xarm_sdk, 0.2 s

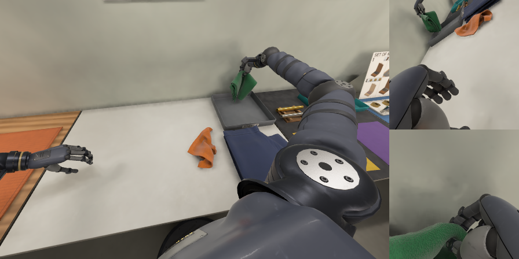R 588 -722 197, 26 -13 -96, 87 -39 29, 4, tips 13 42 122, 22 60 126, 4 62 126, -13 57 122, -27 56 109. L 558 196 87, -2 -30 -95, 7 95 -31, 50, tips 15 -14 125, 21 -79 126, 4 -80 126, -12 -80 122, -28 -82 110. Base. Head -34 49. Camera 115 -44 571, 54 -37 -75, -56 -83 0
right.set_servo_cartesian([587.7, -722.0, 196.8, 163.0, 0.4, 65.5])
right.set_gripper_position(34)
right.move_thumb(13.1, 42.4, 122.1)
right.move_index(21.7, 60.4, 125.7)
right.move_middle(3.9, 62.2, 125.6)
right.move_ring(-12.9, 56.8, 122.5)
right.move_little(-27.2, 55.7, 109.2)
left.set_servo_cartesian([558.4, 195.8, 87.3, -162.2, 0.2, 175.6])
left.set_gripper_position(444)
left.move_thumb(14.9, -14.3, 124.7)
left.move_index(20.8, -79.3, 125.5)
left.move_middle(3.9, -79.6, 125.6)
left.move_ring(-12.4, -80.2, 121.5)
left.move_little(-27.6, -81.7, 109.6)
base.move(0.0, 0.0, 0.0)
head.move(-34.4, 48.8)

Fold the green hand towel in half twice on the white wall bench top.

right.set_servo_cartesian([587.6, -722.0, 197.1, 163.0, 0.4, 65.5])
right.set_gripper_position(0)
right.move_thumb(19.7, 70.5, 107.2)
right.move_index(19.5, 40.0, 117.5)
right.move_middle(4.4, 50.3, 120.5)
right.move_ring(-12.4, 54.3, 121.6)
left.set_servo_cartesian([558.6, 196.1, 87.1, -162.2, 0.2, 175.6])
left.set_gripper_position(440)
left.move_thumb(14.8, -14.6, 124.7)
left.move_index(20.8, -79.1, 125.5)
left.move_middle(3.8, -79.5, 125.6)
left.move_ring(-12.4, -80.0, 121.5)
head.move(-34.2, 48.8)
